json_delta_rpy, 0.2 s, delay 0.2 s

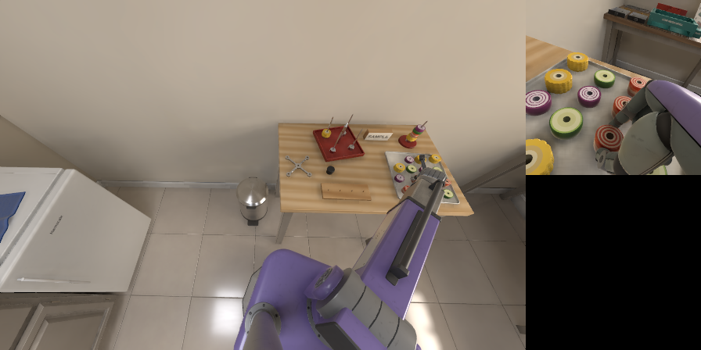R 712 -324 31, 41 15 -90, 35 -94 0, 8, tips 15 28 122, 15 69 123, 7 33 78, -8 29 71, -17 31 63. Base. Camera 20 195 811, 49 19 -85, 36 -93 0

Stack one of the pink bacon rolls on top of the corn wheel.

{"arm": {"position": {"x": 5.9, "y": 25.6, "z": 27.6}, "grip": 0.00, "middle": {"middle_x": 0.0, "middle_y": 0.3, "middle_z": -0.9}, "ring": {"ring_x": 0.1, "ring_y": -0.1, "ring_z": -1.0}}}
